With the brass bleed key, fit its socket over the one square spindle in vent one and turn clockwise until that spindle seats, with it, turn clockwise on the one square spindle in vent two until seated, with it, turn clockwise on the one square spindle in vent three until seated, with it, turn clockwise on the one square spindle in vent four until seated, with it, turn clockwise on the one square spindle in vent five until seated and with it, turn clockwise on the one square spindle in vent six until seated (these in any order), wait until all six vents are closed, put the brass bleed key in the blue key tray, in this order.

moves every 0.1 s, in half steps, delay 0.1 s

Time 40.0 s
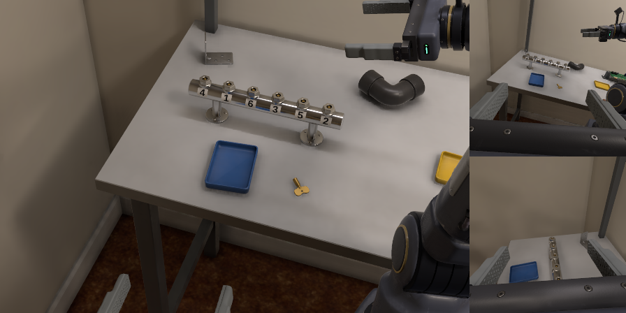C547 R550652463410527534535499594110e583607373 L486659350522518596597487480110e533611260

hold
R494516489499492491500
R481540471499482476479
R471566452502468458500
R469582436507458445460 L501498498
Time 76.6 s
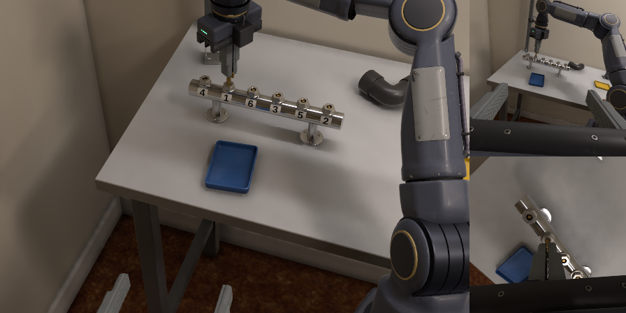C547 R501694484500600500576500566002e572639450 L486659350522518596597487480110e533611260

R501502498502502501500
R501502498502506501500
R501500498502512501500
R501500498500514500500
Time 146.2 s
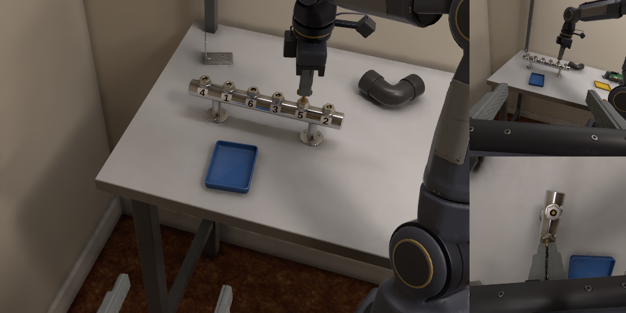C547 R535695473500600500484500401002e582612415 L486660350522518596597487480110e533611260

R503498499500616500500
R503498499500618500500
R503498499500616500500
R503498499499618502500
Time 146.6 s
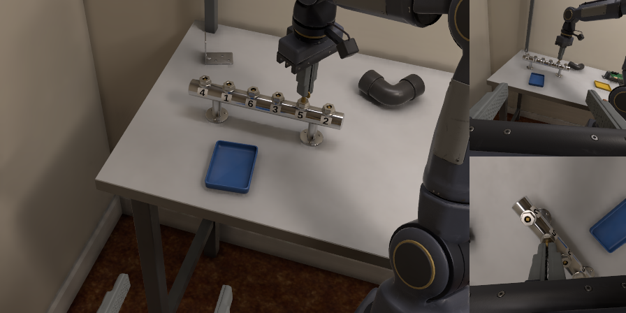C547 R535695473500600500416500445002e582612415 L486660350522518596597487480110e533611260

R503498499500620500500
R501498498500616500500e505502504
R501498498500616500500
R503498499502620501500
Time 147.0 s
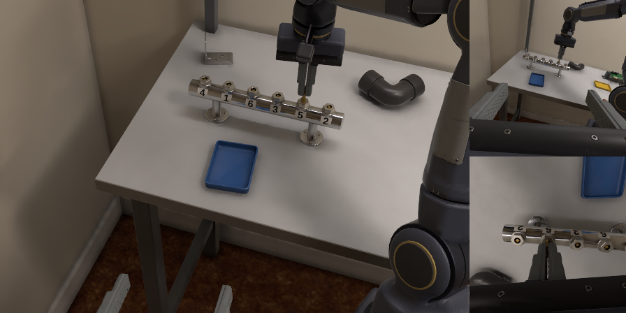C547 R535695473500600500403500524002e582612415 L486660350522518596597487480110e533611260

R503498499500618500500
R503498499500618500500
R503498499500616500500
R503498499500618500500
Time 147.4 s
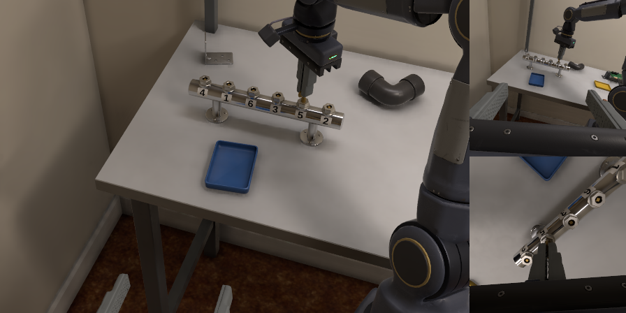C547 R535695473500600500453500588002e582612415 L486660350522518596597487480110e533611260

R503498499500620500500
R503498499500618500500
R503498499501610498500
R503498499501572498500
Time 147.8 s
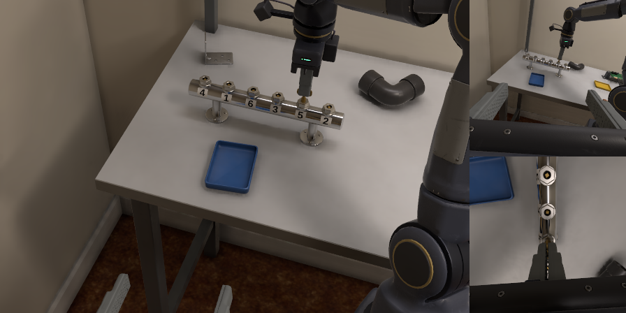C547 R535695473499600500533501594002e582612415 L486660350522518596597487480110e533611260

hold
hold
hold
R503498499500500500532
hold
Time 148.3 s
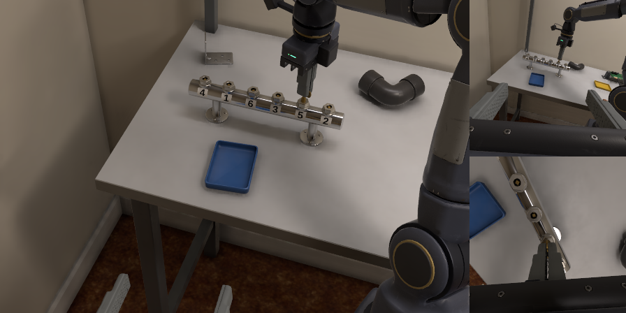C547 R535695473500600500561500579002e582612415 L486660350522518596597487480110e533611260

hold
hold
hold
hold
hold
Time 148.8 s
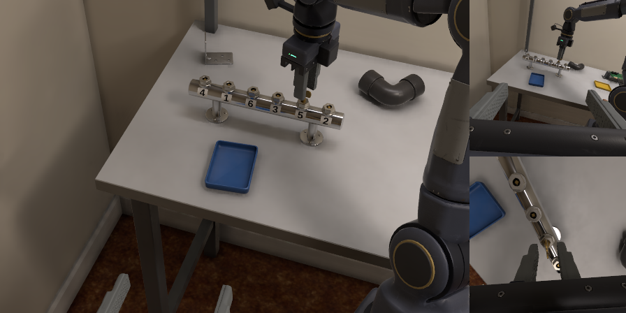C547 R536695473500600500561500579033e582612415 L486660350522518596597487480110e533611260

hold
R501498498500476500500
R501498498500436500500
R501498498500406500500
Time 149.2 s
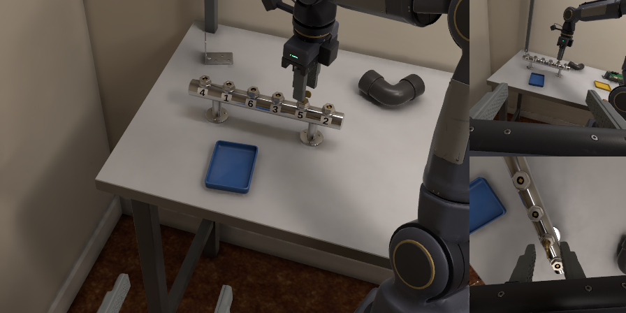C547 R535695473500600500552500585034e582612415 L486660350522518596597487480110e533611260

R501500498500392500500
R501500498500392500500
R503500499500392500500
R503498499499390502500
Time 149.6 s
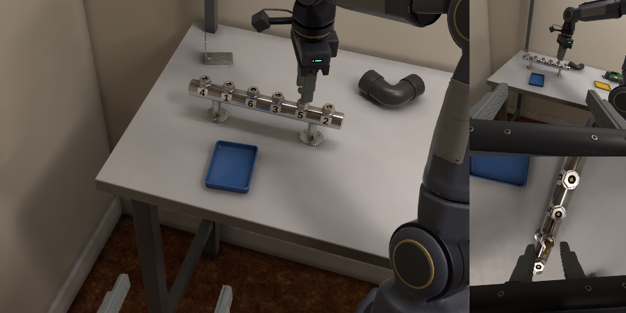C547 R535695473500600500480500598034e582612415 L486660350522518596597487480110e533611260

R503498499499390502500
R501498498500392500500
R501498498502392501500
R501498498500392500500
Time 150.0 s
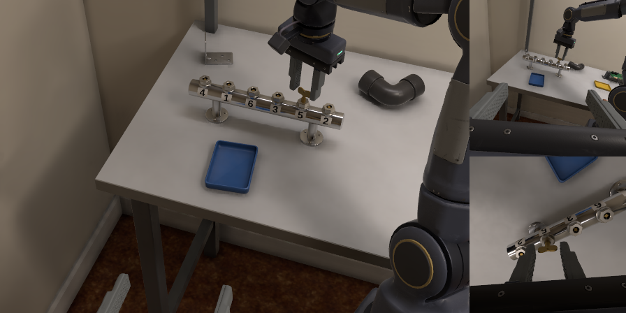C547 R535695473500600500417500556034e582612415 L486660350522518596597487480110e533611260

R503498499500392500500
R503500499500390500500
R503500499500392500500
R501498498500396500500
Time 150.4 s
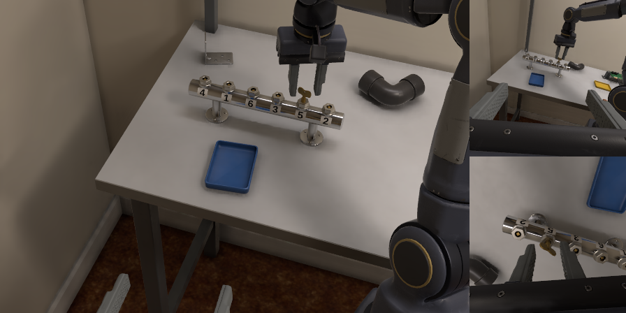C547 R535696473500600500402500482034e582612415 L486660350522518596597487480110e533611260

R501498498500404500500
R501498498500428500466
R503498499500464500500
hold
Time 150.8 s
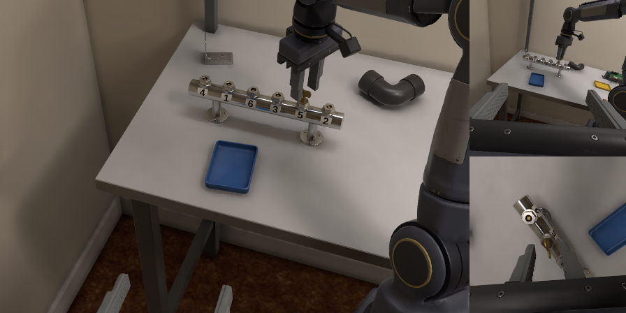C547 R535695473500600500428500431034e582612415 L486660350522518596597487480110e533611260

hold
R501500498502500501500
hold
hold
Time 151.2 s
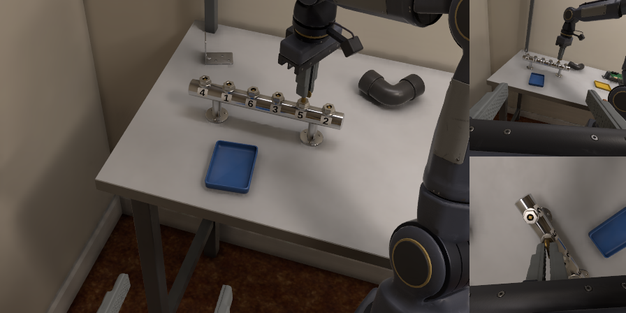C547 R535696473500600500429500430002e582612415 L486660350522518596597487480110e533611260

R503498499
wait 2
R503498499500528500500
R503498499500556500500
R503498499500568500500
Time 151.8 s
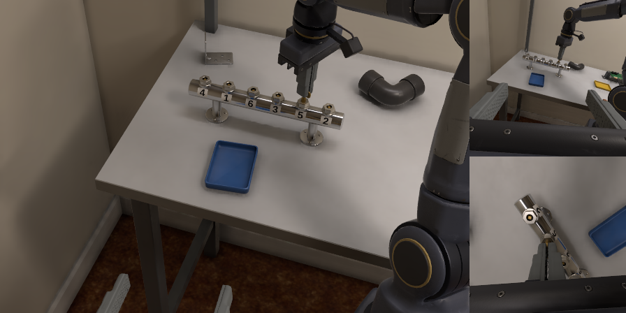C547 R535696473500600500425500434002e582612415 L486660350522518596597487480110e533611260

R503498499500570500500
R501498498500564500500
R501498498500554500500
R501498498500540500500
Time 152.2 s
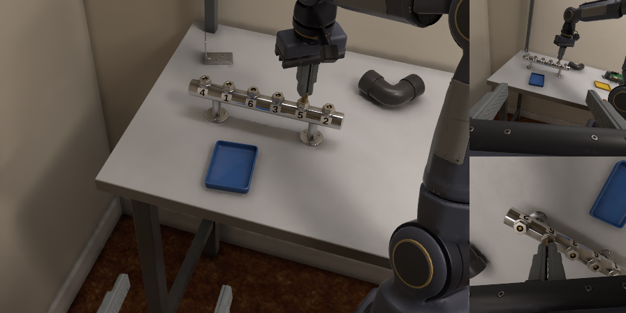C547 R535696473500600500403500476002e582612415 L486660350522518596597487480110e533611260

R503498499500528500500
R503498499500524500500
R503498499500522500500
R501498498500522500500
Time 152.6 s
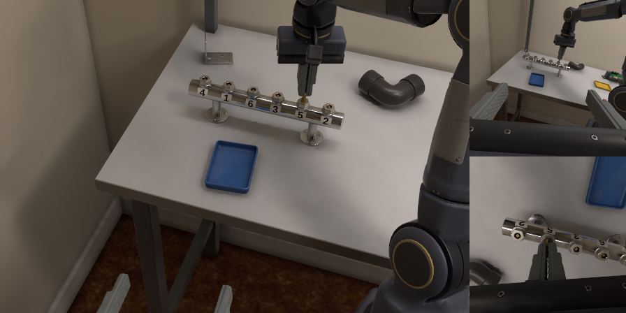C547 R535696473500600500400500500002e582612415 L486660350522518596597487480110e533611260

R501498498500522500500
R503498499500494500500
hold
hold
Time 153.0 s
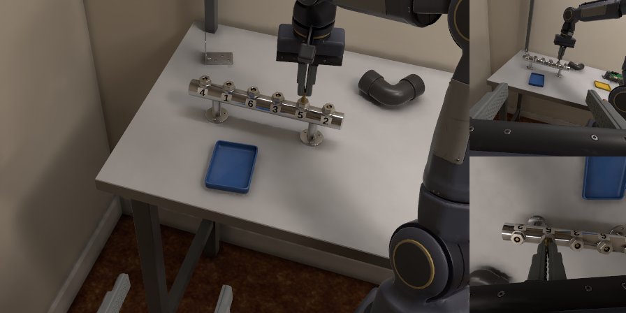C547 R535696473500600500400500508002e582612415 L486660350522518596597487480110e533611260

hold
hold
R501498498502494501500
R501494498502486501500
R501484498
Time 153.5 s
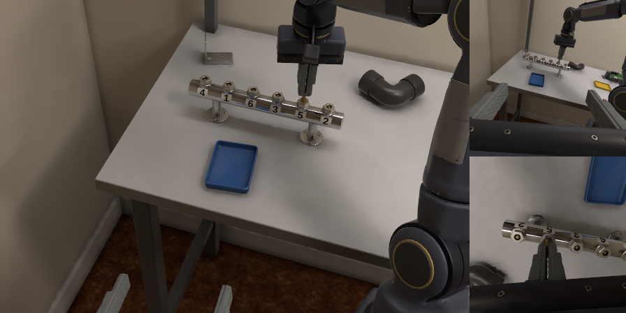C547 R535696473500600500400500502002e582612415 L486660350522518596597487480110e533611260

R503472499500490500500
R505474498500468500500
R508478497500438500500
R516482493500410500500
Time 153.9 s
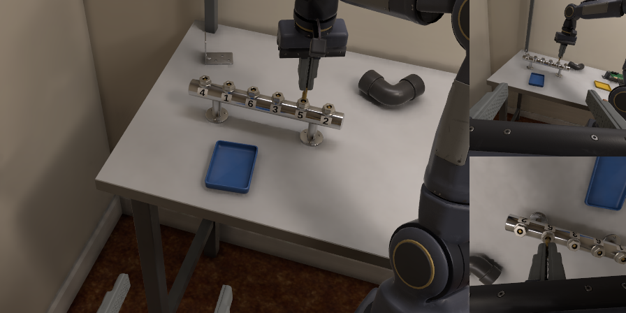C547 R536692473500600501401500489002e583612414 L486660350522518596597487480110e533611260

R525480491500394500500
R532484489500390500500
R535486488500388500500
R533492487501388498500
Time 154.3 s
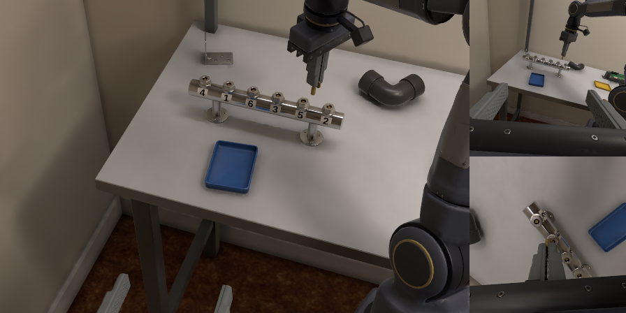C547 R540688472499600501431500428002e585611410 L486660350522518596597487480110e533611260

R530496488501388498500
R524502492500392500500
R515508495500402500500
R508510497500420500500
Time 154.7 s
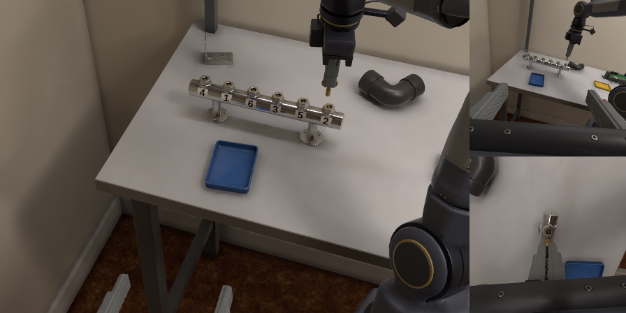C547 R546688470499600500502500400002e588610407 L486659350522518596597487480110e533611260

R503508497501438498500
R501504498500464500500
R500500500500486500500
hold
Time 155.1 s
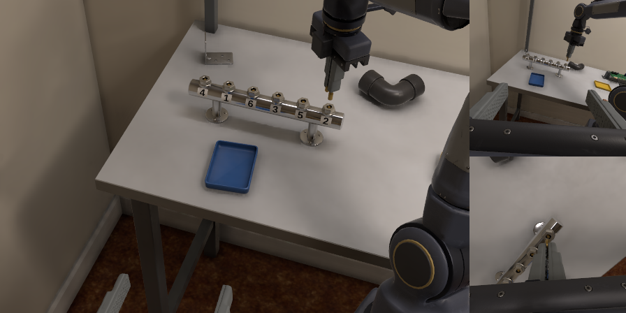C547 R546689470500600500545500411002e588610407 L486660350522518596597487480110e533611260

hold
hold
R503504497
R504508495
R504510495
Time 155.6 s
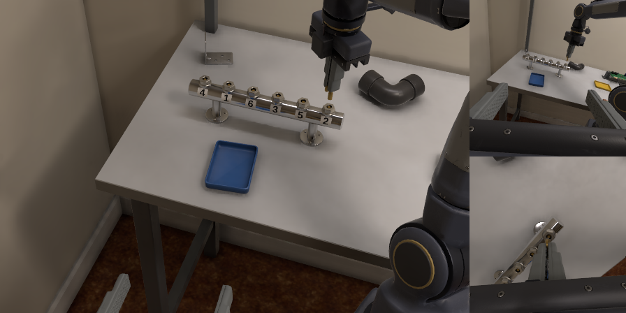C547 R546690470500600500546500411002e588610407 L486659350522518596597487480110e533611260

R501508496
R501510498
R502510501
R502510501
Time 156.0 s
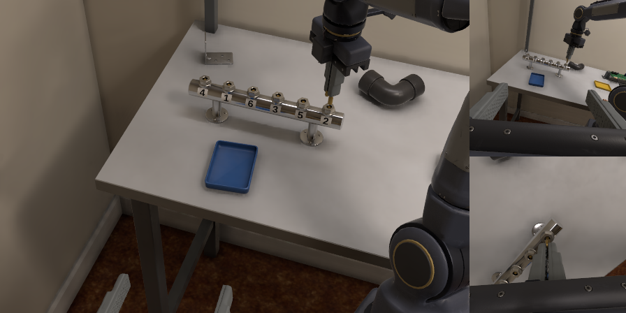C547 R547692469500600500546500411002e588610407 L486659350522518596597487480110e533611260

R501508498
R501508496
R503506499
hold
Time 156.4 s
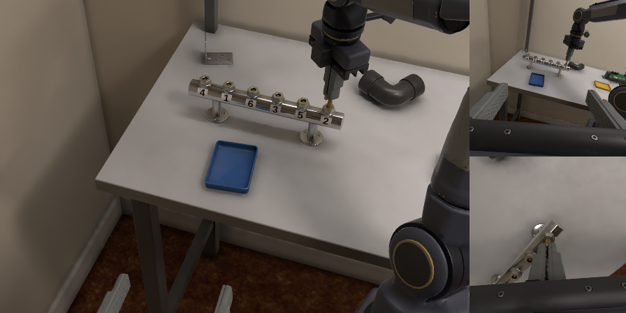C547 R547694469500600500546500411002e587610407 L486659350522518596597487480110e533611260

R503502499500502500500
R503500499502508501500
R503500499502514501500
R503500499500514500500
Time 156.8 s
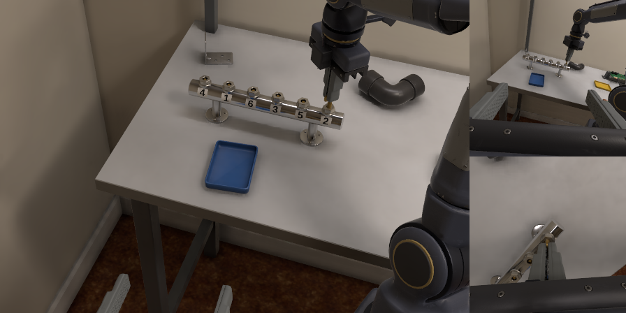C547 R547695470499600500544500410002e587610407 L486660350522518596597487480110e533611260

hold
hold
R503500499500544500500
R503500499500588500500
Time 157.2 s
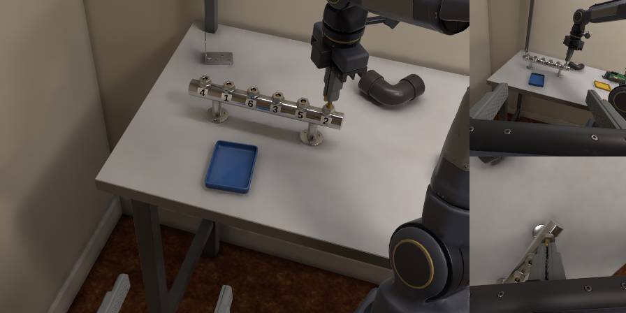C547 R547695470499600500539500408002e587610407 L486660350522518596597487480110e533611260

R503500499500610500500
R503500499498608499500
R503500499498610499500
R503500499498612499500
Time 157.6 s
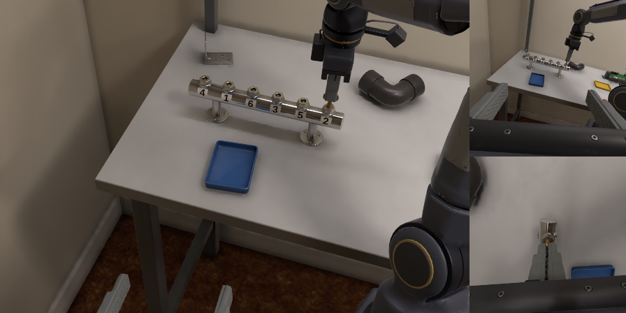C547 R547695470499600500473500404002e587610407 L486660350522518596597487480110e533611260

R503500499498610499500
R503500499498612499500
R501500498500612500500
R501500496500612500500
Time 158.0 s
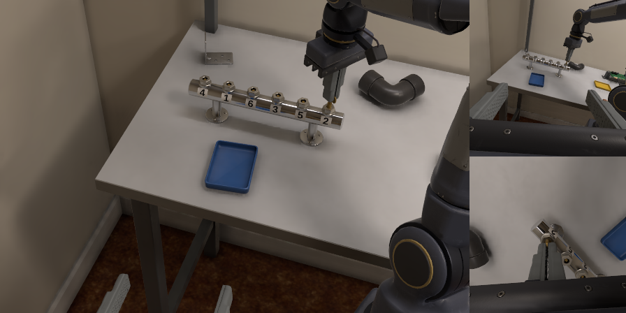C547 R547695470499600500413499451002e587610408 L486660350522518596597487480110e533611260

R501500498500610500500
R501500498498612499500
R501500498497610501500
R501500498499612502500
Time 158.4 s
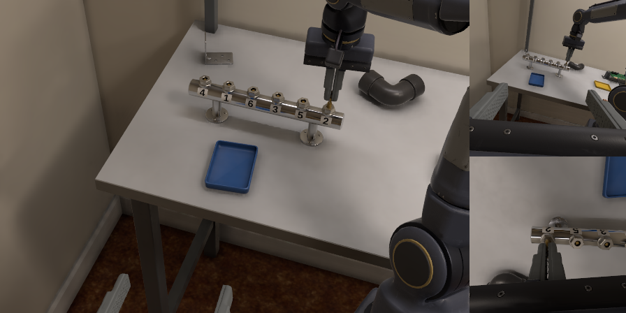C547 R547695470500600500404500527002e587610408 L486660350522518596597487480110e533611260

R501500498500612500500
R501500498500610500500
R501500498500610500500
R501500498499608502500
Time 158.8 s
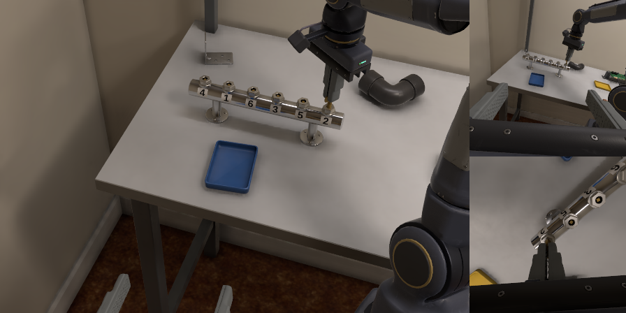C547 R547695470500600500451500587002e587610408 L486659350522518596597487480110e533611260

R501500498499608502500
R501500498500610500500
R501500498500612500500
R501500498500606500500
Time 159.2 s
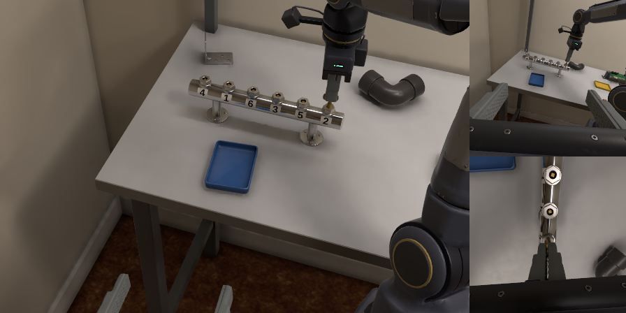C547 R547695470500600500525500597002e587610408 L486659350522518596597487480110e533611260

R501498498500568500500
R501498498500526500500
hold
hold
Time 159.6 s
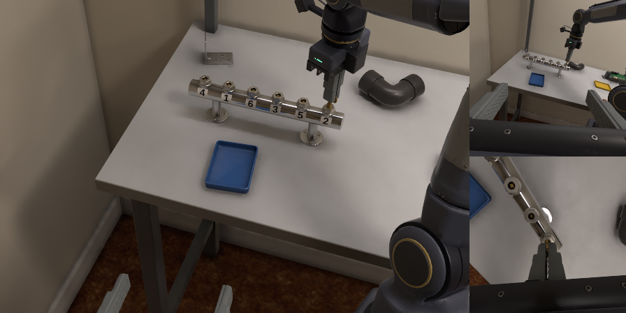C547 R547695469500600500569500573002e587610408 L486660350522518596597487480110e533611260

R500498500500500500532
hold
hold
hold
R503500499
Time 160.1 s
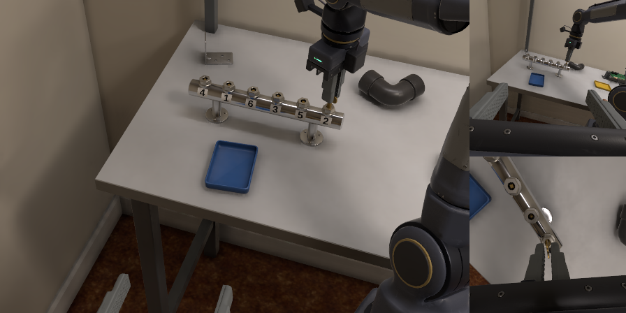C547 R547695470500600500569500572016e587610408 L486659350522518596597487480110e533611260

hold
R503500499500476500500
R501498498500430500500
R501498498500396500500
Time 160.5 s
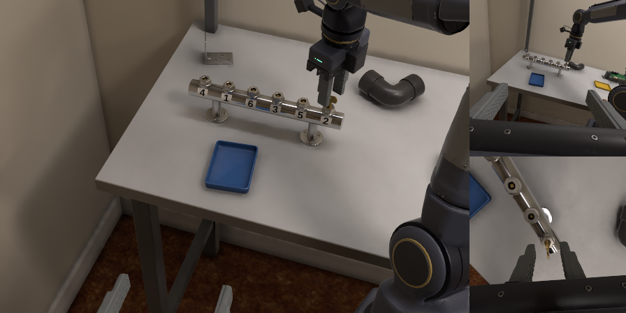C547 R547695470500600500565500576034e587610408 L486659350522518596597487480110e533611260

R501498498502382501500
R501498498502382501500
R501498498500382500500
R503500499500382500500
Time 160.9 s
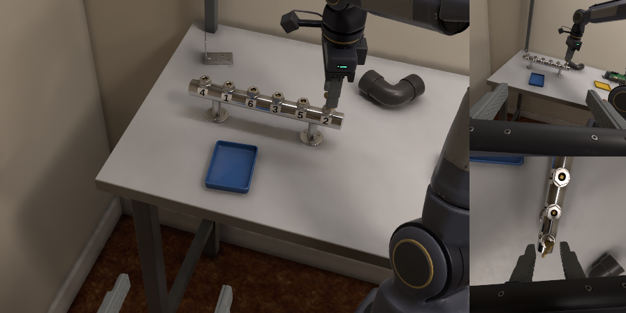C547 R547695470500600501493499600034e587610407 L486659350522518596597487480110e533611260

R503500499500382500500
R503500499500380500500
R501498498500382500500
R501498498500380500500
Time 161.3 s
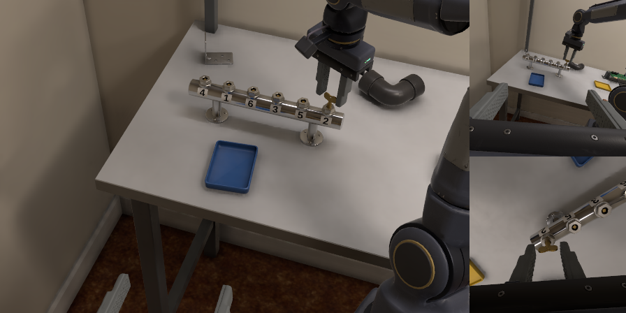C547 R547695470499600500422499562034e587610408 L486659350522518596597487480110e533611260

R501498498500382500500
R503500499501384498500
R501500498501382498500
R501498498500380500500
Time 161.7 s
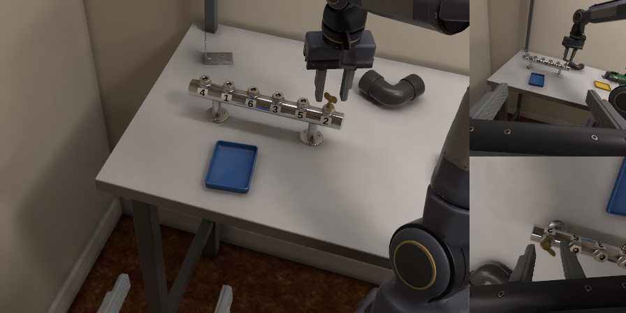C547 R547695470500600500401500483034e587610408 L486659350522518596597487480110e533611260

R501498498500382500500
R502500501502384501500
R503500499502382501500
R501498498500382500500
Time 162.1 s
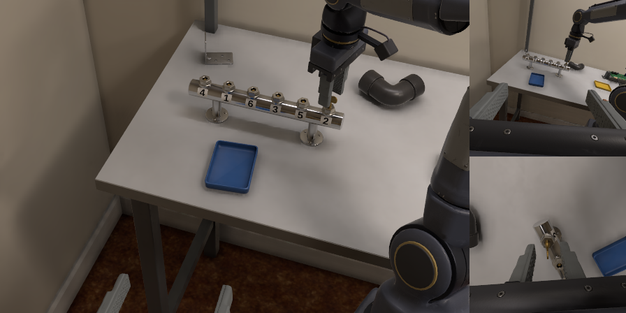C547 R547695470500600500446500416034e587610408 L486659350522518596597487480110e533611260

R501498498500382500500
R503500499500380500500
R503500499500382500500
R501498498501382498500
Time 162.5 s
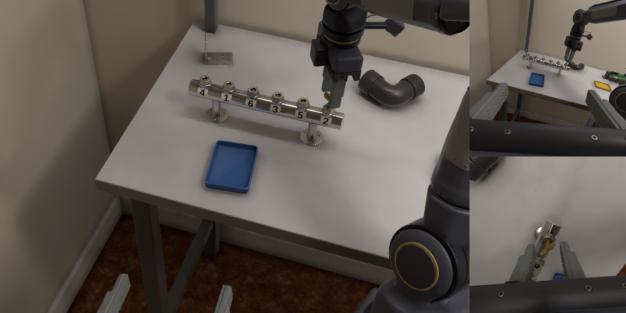C547 R547695470500600500527500404034e587610408 L486660350522518596597487480110e533611260

R501498498501382498500
R501498498500382500500
R503500499499382502500
R502498501502388501500
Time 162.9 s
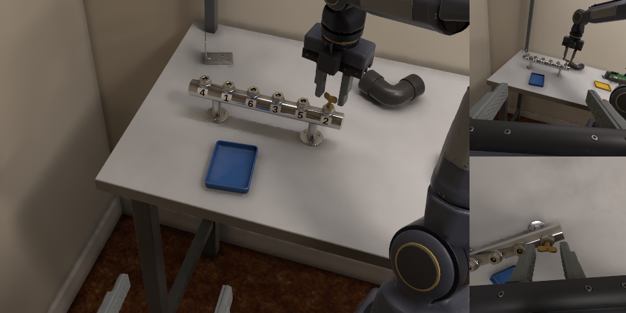C547 R547695469500600500590500456034e587610408 L486659350522518596597487480110e533611260

R500498500502394501500
R501498498500422500466
R501500498500460500500
hold
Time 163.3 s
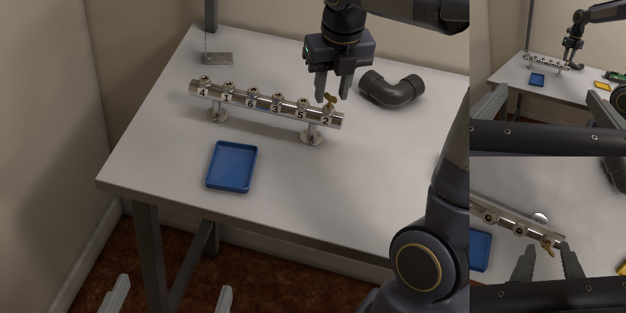C547 R547695470500600500597500525034e587610408 L486659350522518596597487480110e533611260

hold
R503498499500500500500
hold
hold
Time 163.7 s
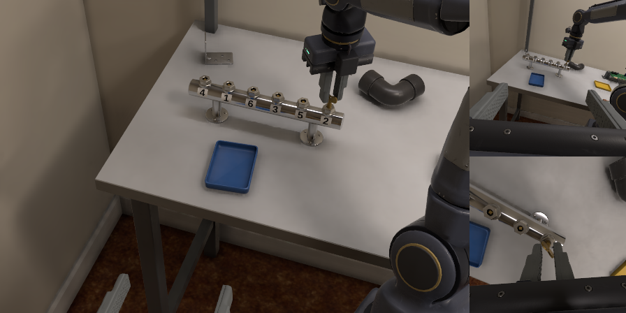C547 R547695470500600500596500529009e587610408 L486659350522518596597487480110e533611260

hold
hold
hold
R501498498500546500500
R501500498500590500500
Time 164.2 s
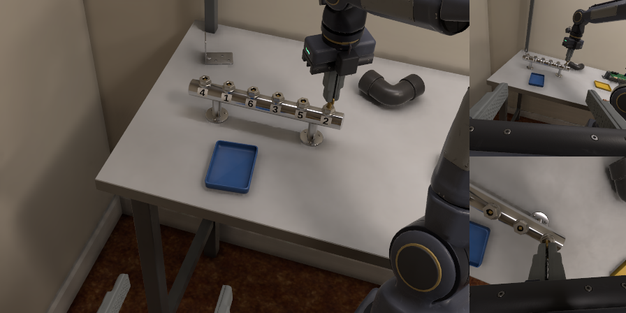C547 R547695470500600500596500528002e587610408 L486660350522518596597487480110e533611260

R501500498500614500500
R503500499500616500500
R503498499500618500500
R501498498500618500500
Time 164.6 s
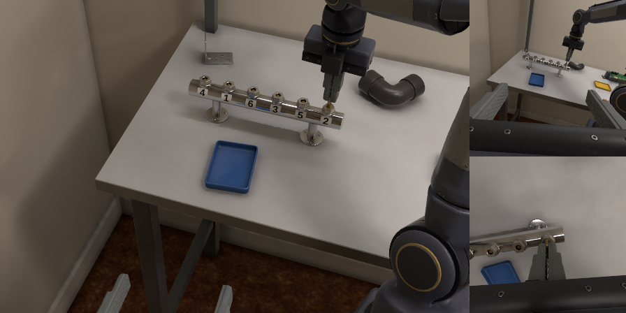C547 R547695470500600500588500452002e587610408 L486659350522518596597487480110e533611260

R501498498500618500500
R501498498500616500500
R501498498499614502500
R501498498499614502500
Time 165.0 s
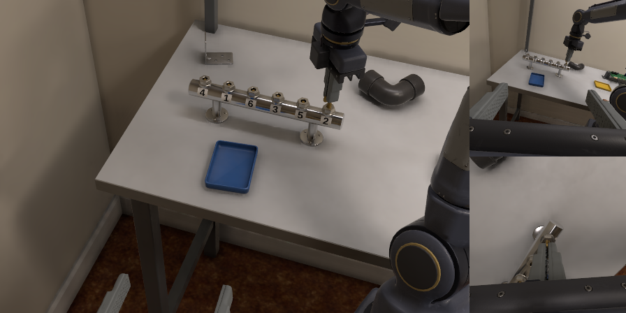C547 R547695470500600500523500403002e587610408 L486659350522518596597487480110e533611260

R501498498500614500500
R501498498500614500500
R503498499500618500500
R503498499502618501500
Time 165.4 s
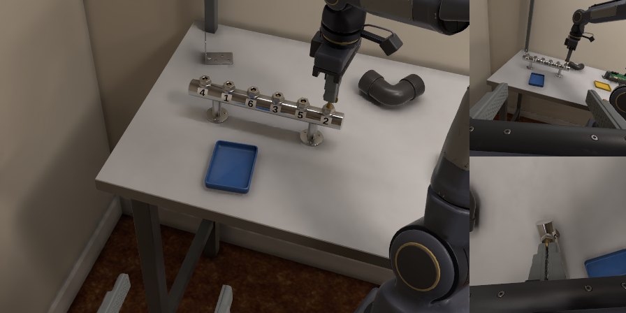C547 R547695470500600500446500416002e587610408 L486659350522518596597487480110e533611260

R503498499500616500500
R503498499500614500500
R501498498500616500500
R501498498502618501500
